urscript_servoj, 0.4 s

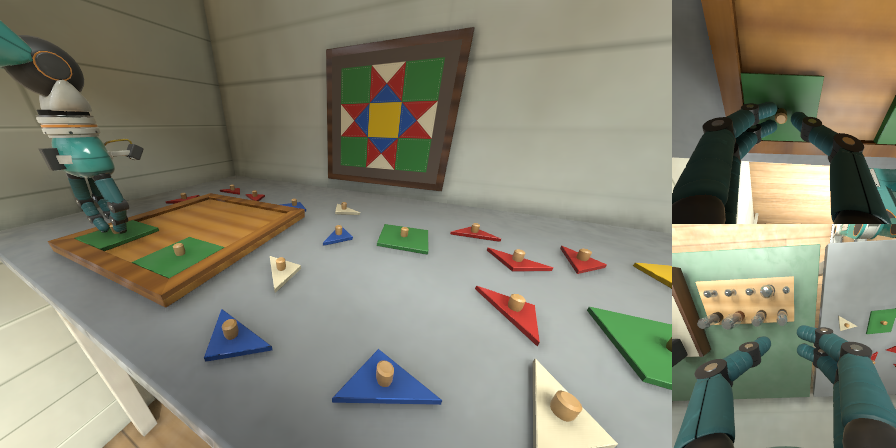R joints 99 116 -64 93 109 -104 -84, 375 -541 296, -1 0 -100, 0 100 0, 28, tips 0 -23 145, 12 22 147, -12 22 147. L joints 87 116 -99 103 -75 56 -87, 340 569 43, 0 0 -100, 2 -100 0, 15, tips 0 16 146, 12 -16 146, -12 -15 147. Torso joints 423. Base. Camera 184 41 209, 82 40 -41, 44 -90 0
servoj([1.7289, 2.0167, -1.1197, 1.6293, 1.9029, -1.8191, -1.4671]) # right
rq_move(198) # right
set_thumb([0.000, -0.023, 0.145]) # right
set_index([0.012, 0.022, 0.147]) # right
set_middle([-0.012, 0.022, 0.147]) # right
servoj([1.5182, 2.0179, -1.7194, 1.8016, -1.3169, 0.9847, -1.5255]) # left
rq_move(225) # left
set_thumb([0.000, 0.016, 0.146]) # left
set_index([0.012, -0.016, 0.146]) # left
set_middle([-0.012, -0.015, 0.147]) # left
set_torso([0.423])
set_base([0.000, 0.000, 0.0000])

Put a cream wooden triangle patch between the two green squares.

servoj([1.7287, 2.0156, -1.1199, 1.6280, 1.9024, -1.8192, -1.4675]) # right
rq_move(197) # right
set_thumb([0.000, -0.024, 0.145]) # right
set_index([0.012, 0.023, 0.147]) # right
set_middle([-0.012, 0.023, 0.147]) # right
servoj([1.5423, 2.0495, -1.6174, 1.9203, -1.3558, 1.0832, -1.2831]) # left
rq_move(197) # left
set_thumb([0.000, 0.023, 0.146]) # left
set_index([0.012, -0.022, 0.147]) # left
set_middle([-0.012, -0.023, 0.147]) # left
set_base([0.000, 0.000, -0.0003])
